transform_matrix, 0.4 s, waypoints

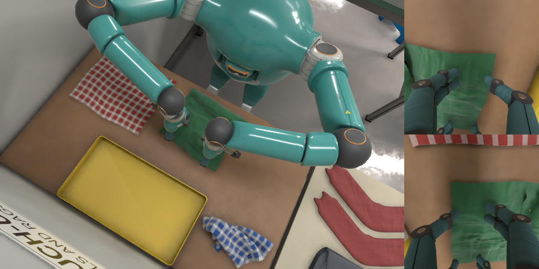R 452 -72 837, -7 1 -100, -100 0 7, 45, tips 0 -32 146, 12 30 147, -12 30 147. L 469 70 836, -3 0 -100, 100 0 -3, 45, tips 0 32 145, 12 -30 146, -12 -30 147. Base. Camera 700 101 1669, -31 -10 -95, -49 87 7
right matrix: -0.001 -0.998 -0.068 0.452 -1.000 0.001 0.009 -0.072 -0.009 0.068 -0.998 0.837; gripper: 0.045; thumb: 0.000 -0.032 0.146; index: 0.012 0.030 0.147; middle: -0.012 0.030 0.147
left matrix: 0.003 0.999 -0.033 0.469 1.000 -0.003 -0.004 0.070 -0.004 -0.033 -0.999 0.836; gripper: 0.045; thumb: 0.000 0.032 0.145; index: 0.012 -0.030 0.146; middle: -0.012 -0.030 0.147
base: 0.000 0.000 0.000

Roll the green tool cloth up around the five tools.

right matrix: -0.002 -0.998 -0.068 0.456 -1.000 0.001 0.009 -0.072 -0.009 0.068 -0.998 0.837; index: 0.012 0.029 0.146
left matrix: 0.003 0.999 -0.033 0.474 1.000 -0.003 -0.004 0.070 -0.005 -0.033 -0.999 0.836
base: -0.003 0.000 0.000
